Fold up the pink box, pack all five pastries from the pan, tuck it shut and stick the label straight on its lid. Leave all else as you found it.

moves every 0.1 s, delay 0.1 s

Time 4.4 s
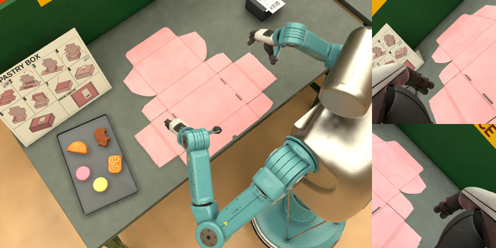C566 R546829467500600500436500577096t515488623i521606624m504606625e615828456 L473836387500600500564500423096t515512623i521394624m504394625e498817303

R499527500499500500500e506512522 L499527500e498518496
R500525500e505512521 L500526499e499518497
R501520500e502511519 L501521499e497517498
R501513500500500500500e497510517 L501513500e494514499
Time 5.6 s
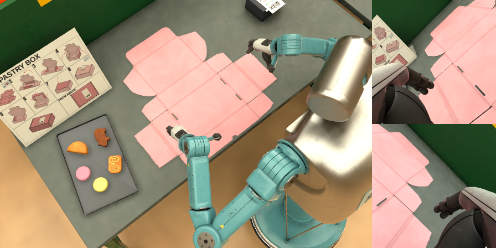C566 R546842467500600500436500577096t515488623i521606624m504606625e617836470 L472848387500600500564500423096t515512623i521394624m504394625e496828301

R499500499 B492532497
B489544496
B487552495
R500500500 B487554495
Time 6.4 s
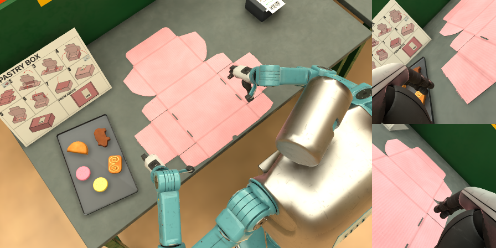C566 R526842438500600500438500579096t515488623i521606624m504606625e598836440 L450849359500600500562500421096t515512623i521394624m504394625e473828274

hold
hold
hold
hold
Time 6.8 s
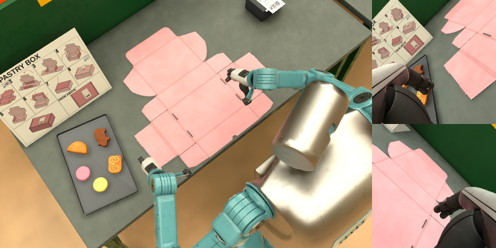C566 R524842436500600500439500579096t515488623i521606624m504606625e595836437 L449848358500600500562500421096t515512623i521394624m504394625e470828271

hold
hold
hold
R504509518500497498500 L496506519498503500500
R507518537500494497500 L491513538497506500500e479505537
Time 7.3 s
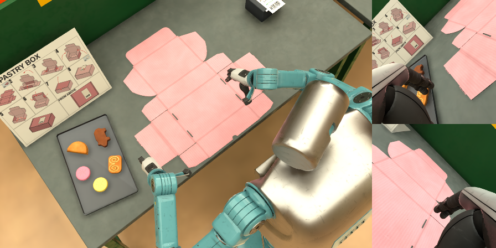C566 R524842437500600500438501578096t515488623i521606624m504606625e597836437 L448849358500600500561500421096t515512623i521394624m504394625e468828274

R509522548500493496500 L488515547496507501500e481511548
R510522546500493496500 L489516547496507501500
R510521544500493496500 L489515546496507501500
R510522545500494497500 L490515547497507501500
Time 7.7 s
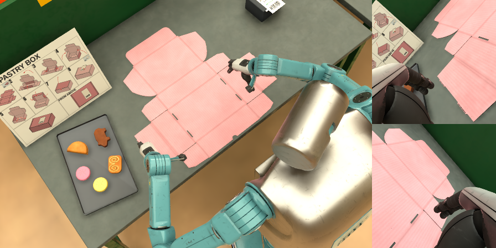C566 R528850453506600500432504573096t515488623i521606624m504606625e607834441 L445854375499600494554496416096t515512623i521394624m504394625e463831289

R509522546500494497500 L490516547497507501500
R509521545500493496500 L490516547497507501500
R509521545500493496500 L489516547496507501500
R509523543501494497500 L490518545497507501500
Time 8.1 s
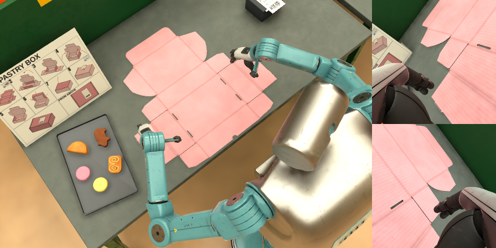C566 R533860474513599500424510565096t515488623i521606624m504606625e614830444 L440862396497599488545490411096t515512623i521394624m504394625e461834315

R507532532501495498500 L492528534498505501500
R504538519 L496536520499503501500
R502531507500499499500 L498530509
R501518501 L500518503
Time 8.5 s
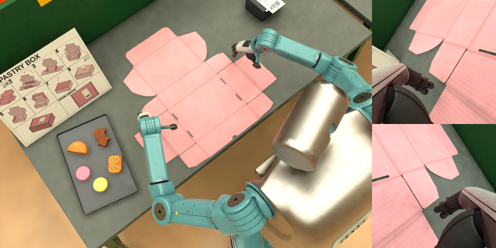C566 R536872486516599501421512560096t515488623i521606624m504606625e614831444 L437872408495599484539487409096t515512623i521394624m504394625e464834324

R500510500 L500511500
R500510499 L501510499
R500510499
L500509499
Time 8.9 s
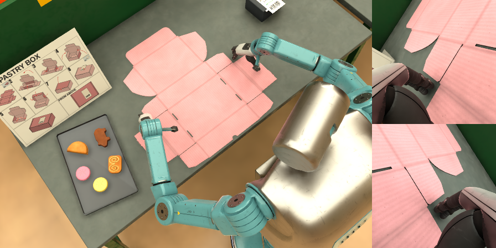C566 R536876487515599503421510560096t515488623i521606624m504605625e614832442 L437876409494599487539490409096t515512623i521394624m504394625e465836324

Rm500502501
R501509499498500498500 Lm501498501
Rm501503501
Rm501504501
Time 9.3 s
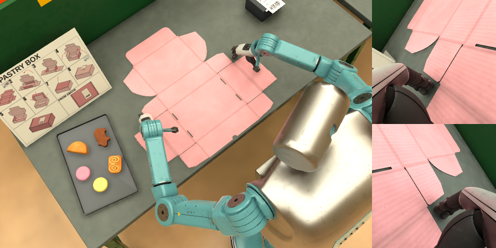C566 R536876487513599503420509560096t515488623i521606624m504604625e615833442 L437876409493599488539491408096t515512623i521394624m504395625e465836324

R502506498 L501506499m501497501
R503502496m501505501 L502502497
R504501493 L505501495
R504501490 L509501494
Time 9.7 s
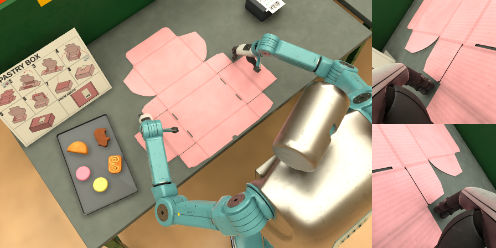C566 R537876486514599503421509560096t515488623i521606624m504607626e615833442 L437876409494599487539490409096t515512623i521394624m504393625e465836323

R504502489 L510501493
R504502491m501497500 L508502494
R504502493m501496500 L505502495m500503501
R504502495m501495500 L505502496
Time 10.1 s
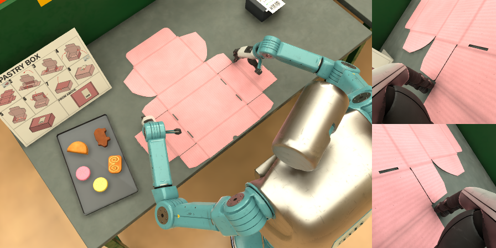C566 R538876483515599502421510560096t515488623i521606624m504611625e617833442 L440876406494599486539489409096t515512623i521394624m504390625e465837321

R508502490 L508502491m500504500
R515502482m500496500 L515502482m500504500
R515502481 L515502481m500504500
R509502488i500498501m500497501 L509502489
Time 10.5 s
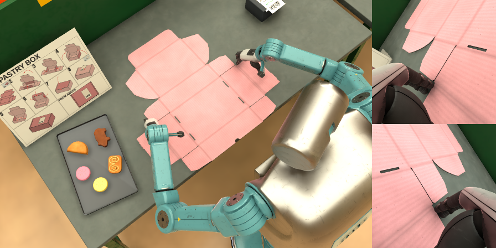C566 R541876479515599502421511560096t515488623i521607624m505607625e622834441 L444876402494599486539489409096t515512623i521393624m504393625e466838316

Li500502501
hold
Ri501499501
Rm500499500 Li501502501
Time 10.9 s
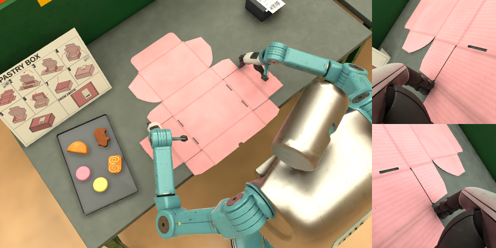C566 R543876476515599502421511560096t515488623i521606624m505605625e624835440 L446876400495599486539489409096t515512623i521394624m504395625e466839314

R500491500 L500491500
R499472502m499500500 L499472501m501500500
R498466503e495486512 L498466503i500501500m500499500
R499480501i500502499m500501500 L499480502i500499500
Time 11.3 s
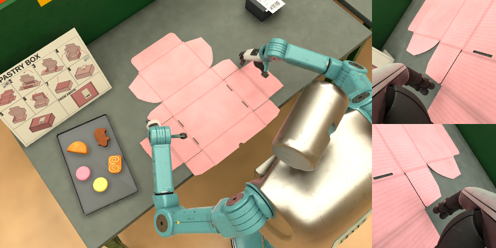C566 R543867477516599502421512560096t515488623i522603625m504605625e623831443 L445867400495599485539488409096t515512623i522396625m505395625e464836316

Rm500501500 Li500498499
L500500500i500496499m500499500
hold
hold
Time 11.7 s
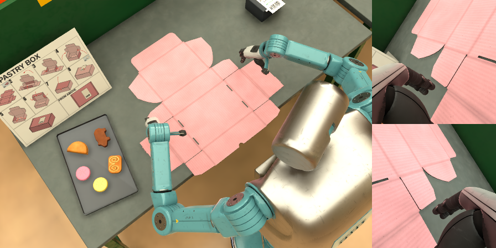C566 R543866477516599501421512560096t515488623i521601626m504606625e623831443 L445866400495599485539488409096t515512623i522395625m504394625e463836316

Ri499505498m500494500
Ri497505498m500470495
Ri495504498m501447475
Ri495504498m502448459
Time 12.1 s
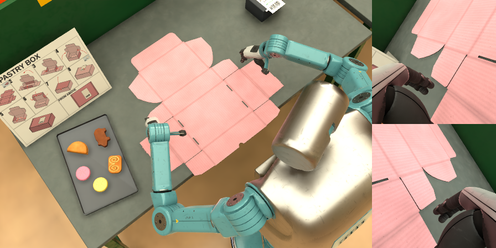C566 R543866477516599501421512560092t515488623i519602625m504586623e623831443 L445866400495599485539488409096t515512623i522394624m504394625e463836316

Rm502469457
hold
hold
Rm500500496
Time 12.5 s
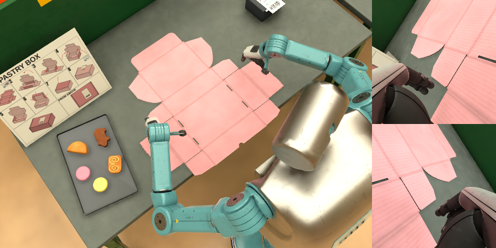C566 R543866477516599501421512560070t515488623i515602625m506543577e623831443 L445866400495599485539488409096t515512623i522394624m504394625e463836316

R498501497500499501500t500502501i500497501 L502500502500501500500
R492504479500496504500t500508501i500492500 L510501509501508500500
R486507460500492508500t500511501i500489500 L520501517502515500500
R483509449500491510500t500513501i500490497 L525501520502519500500
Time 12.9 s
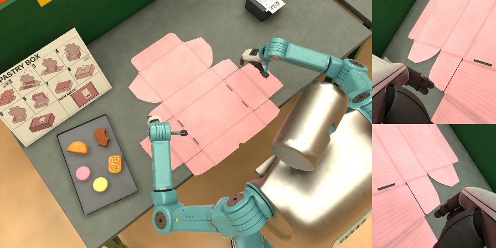C566 R539867468510599502417507555060t515493624i515593626m506544575e624834441 L450866404494599487529489405096t515512623i522394624m504394625e464836318

R483508448501491511500i500490489 L526501521502519500500
R485507447501490512500t500505499i501488483 L526502521502519500500
R489505447501489512500t500501497i501490485 L525502521503519500500
R496502447502489513500t500505493i500497492 L525501521503519500500
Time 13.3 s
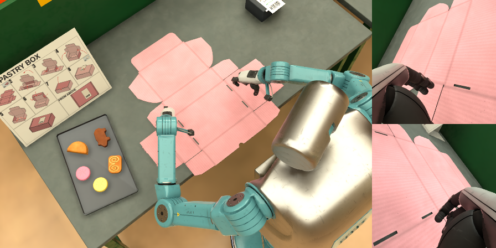C566 R533870449495600504411494544043t515503625i516579612m506544575e627839435 L459867411491599491505491400096t515512623i522394624m504394625e465836322

R502498446503489514500t500510486i500497498 L525502520502519500500
R509494447503489515500t500511484 L526502520502519500500
R514492449503489515500t500509491i500499500 L526501521503519500500
R516494450504489515500t500503502i501494499m500500498 L526501521503519500500
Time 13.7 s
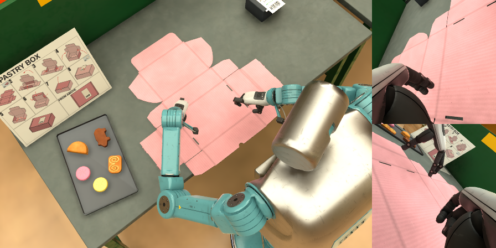C566 R534868424471595507408470527029t516516609i516576608m506544575e641844423 L472868421489599498473495404096t515512623i522394624m504394625e467836331

R513498451504490514500t500498501i500499500m500500499 L525501521503519500500
R505512454502494510500t500501496i500501500 L525502520502519500500
R496524461501497505500t500501494m500500501 L524502521502519500500
R495519476t500502496 L525502521502519500500
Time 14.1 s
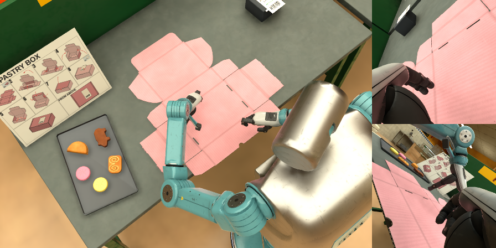C566 R535872405457590508412456517027t516517608i516575607m506544574e649848408 L483868430489599505448498415096t515512623i522394624m504394625e470835339

R498507492t500500501i500498500 L524503521503518500500
R500502500t500501500i500500501 L523511519503517500500
Ri500501500 L520518516502514500500
Ri500501500 L512521509501509500500
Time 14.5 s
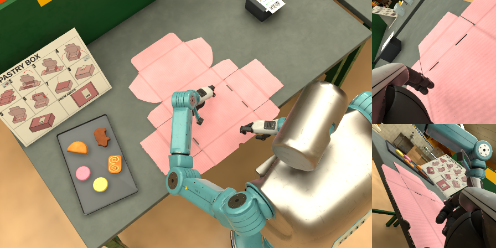C566 R534874403457590508412456516026t516518607i516575608m506544574e649849405 L492873438491599510428501430096t515512623i522394624m504394625e475833348

L504520503
L500517500
L500513500
L499513499
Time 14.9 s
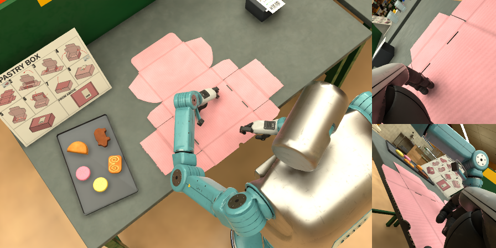C566 R534874403457590508412456516026t516518607i516576608m506544574e648849406 L494877439492599512426502433096t515513623i522394624m505394625e477834349

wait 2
Lt500497501i499500500m499498501
Lm499497501
R499500502
R499500503 Lt501496501
hold
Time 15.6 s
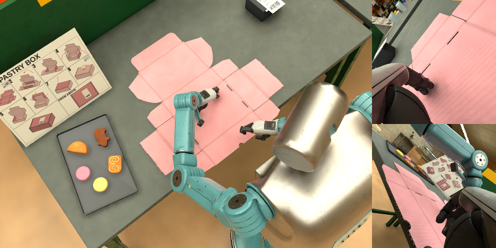C566 R535874403457590508412456516026t516518607i516575608m506544574e648849406 L494877439492599513426503433096t515514622i521394624m505395625e477835349

Lm499496501
Lt501495502
hold
Lt501495502m498496500
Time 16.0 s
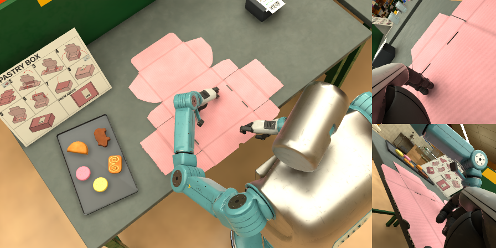C566 R534874403457590508412456516026t516518607i516575608m506544574e648849406 L494877439492599513426503433096t515513623i521394624m505395625e477835349

R499506502 Lt501495502
R499521503 L499512499m498495500
R499528503 Lt501494502i501500500
R498522504
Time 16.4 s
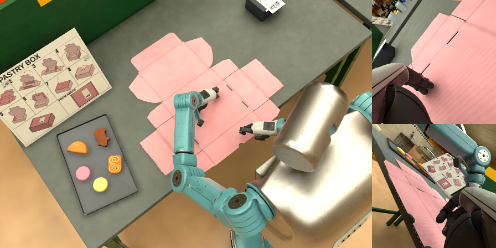C566 R534879404457590508412456516026t516518607i516575608m506544574e649849405 L494877439492599513426503433096t515513623i521394624m504393625e477835349

R495512506
R491505511
R490499512500498500500 Lm500498500
R493493507500493500500
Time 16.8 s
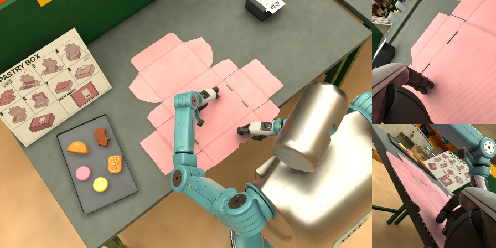C566 R532883407457590508412456516026t516518607i516575608m506544574e647850405 L494878439492599513426502433096t515513623i521394624m503392625e477835349

R496488500501490500500 Lm500499501
R497485497501488501500 Lt501494502i500501500m501500501
R496482498501487501500
R494478500502487501500 Lm501500501
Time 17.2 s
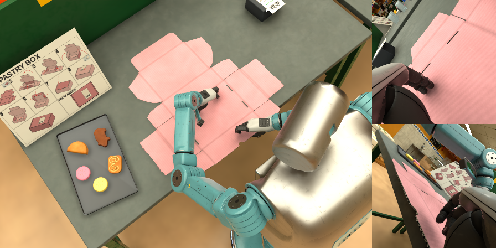C566 R530878406455589503411455502027t516518607i516575608m506544574e645846416 L494877439491599513426503433096t515513623i521394624m503392625e477835349

R491475501502486502500t500501499e486477539 Lt501493502m501501501
R487474504502485502500
R484476509503485501500t499502498
R482480514503485501500t498503498 Lt504492503i500501501
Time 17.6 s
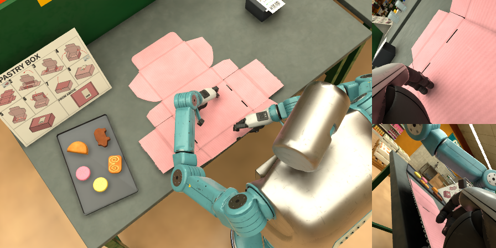C566 R527868407453588497413453483028t518517607i516575608m506544574e640837431 L493877440491599513426502432096t513513622i521394624m503392625e478834349

R480484517503485501500t497503498 Lt505492503m501502501
R480489520504486501500 Li500502500
R480494522504488501500
R480500522502490501500 Lt505492503i500502500m502503501
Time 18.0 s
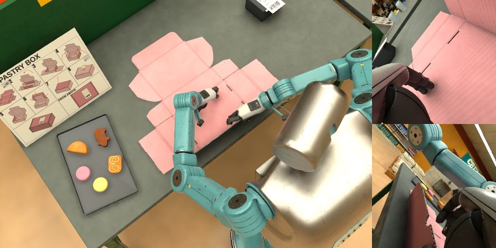C566 R519862414453588492420454461026t517519606i516575608m506544574e628819450 L493878440491599513426503433096t513513623i521395624m503392625e478834349

R480504520501493501500e460445526 Li500505502
R482508521e454440521 Lt506492503i499506503
R485510521t498500500e454444512 Li499507502m502503501
R488511520501500500500e463463504 Li500505501m502504501
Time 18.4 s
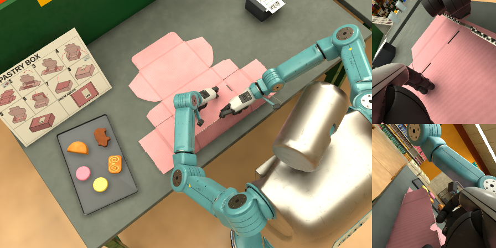C566 R513864421452587490423453456025t517520606i516575608m506544574e615803457 L493878440491599514426503433096t514513623i521397625m504392625e477834349

R490510515t498499500e473480500 Lt506492503
R493510510e482491499 Lt506491503i500501500
R495507507 Li500500499
R497506505t496499501 Lt506491503i500498499
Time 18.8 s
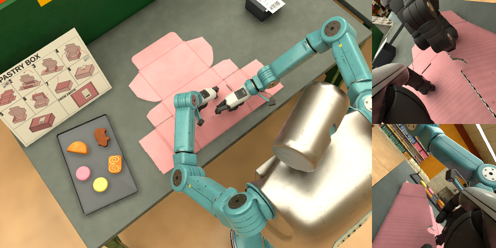C566 R510867425453587490423453457025t519519606i516575608m506544574e604792458 L494877440492599514426503433096t514513623i520400626m504393625e478834349

Rt494498501
R498506503501499500500 Lt507491503i501497499
Rt492498500 Li501496499
R501500499t492498500 Li501495499m503504501
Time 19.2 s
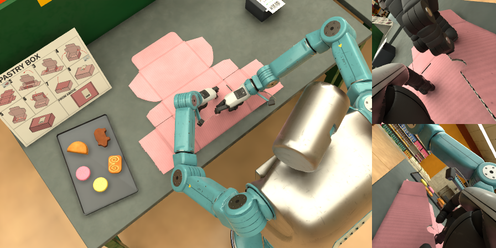C566 R510867426454588491422455457026t520519606i516575608m506544574e604792458 L493877440491599513426503433096t515512623i520399626m504393625e478834349

R505495495t491498500
R507492490 Li501497499
R507493484499499501500t497499500 Lt506493502i501496499
R509493485e535544492 Lm502505501
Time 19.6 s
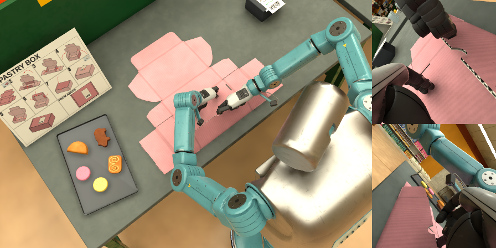C566 R512864422453588491423454456028t512517606i516575608m506544574e612798458 L493877440491599513426502433096t515511623i521394624m505393625e477834349

R511494487e534543488
R514496483499503500500t500501500e532543483 Lm501505501
R518498477497508500500t501501500e533546477 Lt506493502i500501500
R521504476496512499500e535549469
